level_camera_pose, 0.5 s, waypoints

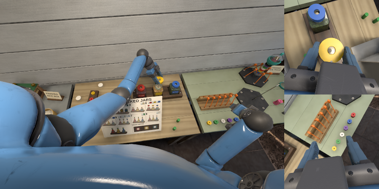R 513 572 235, 46 74 48, 71 2 -70, 68. L 123 677 530, 55 81 -23, -37 0 -93, 57. Base. Camera 887, 0 86 51, 100 0 0
R628643309546574548571502430068 L531669382555581477463500407057 B500500500

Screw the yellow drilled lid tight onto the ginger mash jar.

R628643309546574548571501430068 L530672382555580478462500407051
